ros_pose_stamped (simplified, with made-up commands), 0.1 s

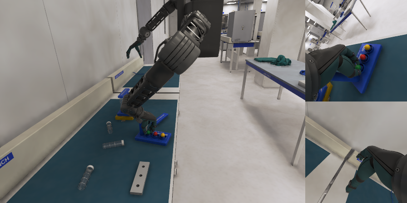R 505 -427 327, 0 0 -100, 100 0 0, 96, tips 15 -12 123, 21 106 124, 4 106 125, -13 107 122. L 271 321 50, 15 -16 -98, 72 69 0, 12, tips 16 -31 125, 24 -60 125, 6 -57 126, -10 -43 56. Base. Camera 98 1121 555, 16 -91 -38, -99 -15 -5
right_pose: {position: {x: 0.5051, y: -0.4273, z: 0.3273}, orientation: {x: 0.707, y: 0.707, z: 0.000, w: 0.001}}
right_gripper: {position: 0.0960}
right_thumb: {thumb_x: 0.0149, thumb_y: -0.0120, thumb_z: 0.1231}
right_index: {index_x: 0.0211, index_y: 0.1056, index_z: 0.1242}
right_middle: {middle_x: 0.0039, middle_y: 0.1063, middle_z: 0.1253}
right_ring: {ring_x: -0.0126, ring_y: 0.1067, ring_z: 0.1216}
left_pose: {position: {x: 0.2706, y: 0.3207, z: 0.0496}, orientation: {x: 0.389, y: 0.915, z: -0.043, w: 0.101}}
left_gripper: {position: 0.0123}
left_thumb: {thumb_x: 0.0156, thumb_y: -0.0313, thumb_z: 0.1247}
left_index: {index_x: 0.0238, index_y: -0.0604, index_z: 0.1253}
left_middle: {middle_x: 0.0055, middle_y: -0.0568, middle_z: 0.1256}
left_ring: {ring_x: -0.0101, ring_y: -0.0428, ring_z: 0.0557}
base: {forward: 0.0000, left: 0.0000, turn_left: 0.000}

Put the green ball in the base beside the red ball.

right_pose: {position: {x: 0.5050, y: -0.4273, z: 0.3273}, orientation: {x: 0.707, y: 0.707, z: 0.000, w: 0.001}}
left_pose: {position: {x: 0.2707, y: 0.3205, z: 0.0471}, orientation: {x: 0.388, y: 0.915, z: -0.043, w: 0.101}}
left_gripper: {position: 0.0005}
left_thumb: {thumb_x: 0.0165, thumb_y: -0.0465, thumb_z: 0.1196}
left_index: {index_x: 0.0226, index_y: -0.0534, index_z: 0.1233}
left_middle: {middle_x: 0.0055, middle_y: -0.0499, middle_z: 0.1226}
left_ring: {ring_x: -0.0100, ring_y: -0.0429, ring_z: 0.0556}
base: {forward: 0.0000, left: -0.0002, turn_left: 0.000}
